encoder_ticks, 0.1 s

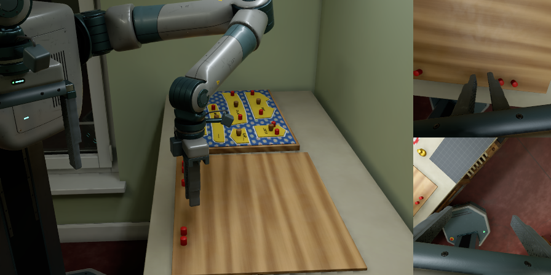R joints 110 60 -80 127 -65 105 -87, 433 -304 330, 0 0 -100, -38 -93 0, 128. L joints 100 28 -114 125 87 -69 143, 463 98 75, -1 0 -100, 74 -67 -1, 24. Torso joints 646. Base. Camera 982 -707 677, -46 78 -42, 86 50 -2
3302,2734,1135,3490,1306,3246,1058,128,3188,2365,750,3469,3033,1260,3679,24,646,0,0,2048

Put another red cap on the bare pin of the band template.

3302,2734,1136,3490,1307,3245,1058,128,3162,2283,766,3408,3032,1264,3664,24,646,0,0,2048
